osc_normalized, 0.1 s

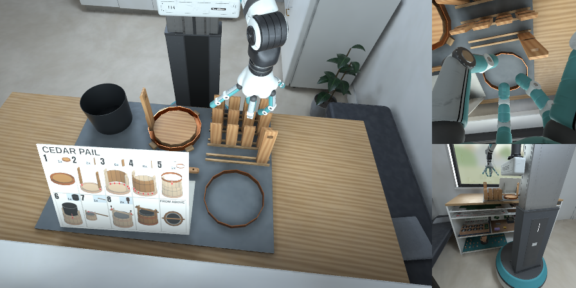R 639 250 1130, -6 1 -100, 93 37 -5, 36, tips 0 -26 146, 112 -37 129, 15 21 147, -15 21 147, -113 -37 129. Base. Camera 1164 150 1704, -56 -1 -83, -3 100 2

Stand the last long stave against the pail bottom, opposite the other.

[0.036, 0.111, -0.071, -0.006, -0.020, -0.145, 0.55, 0.000, 0.000, 0.000, 0.000, 0.000, 0.000, 0.000, 0.000, 0.000, 0.000, 0.000, 0.000, 0.000, 0.000, 0.000, 0.000, 0.000, 0.000]
